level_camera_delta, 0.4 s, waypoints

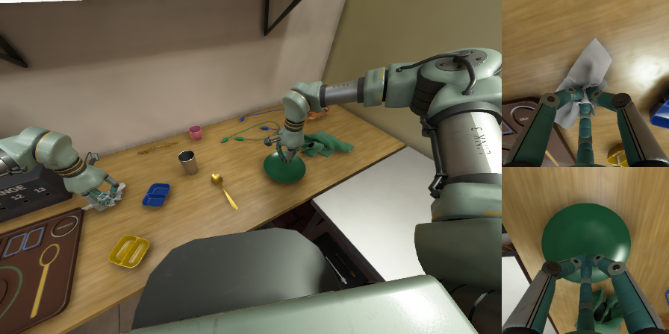R 137 467 448, 0 100 0, 11 0 99, 0, tips 0 -7 146, 7 4 148, -6 5 147. L -488 505 298, 0 100 -1, 72 1 69, 3, tips 0 9 146, 9 -4 146, -8 -5 145. Base. Head -9 49. Camera 1326, 0 75 66, 100 0 0

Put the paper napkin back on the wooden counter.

Rt500504498i494497497m505497497 L513501515500500500497t500496498i496502498m502502499 B500500500 E499500
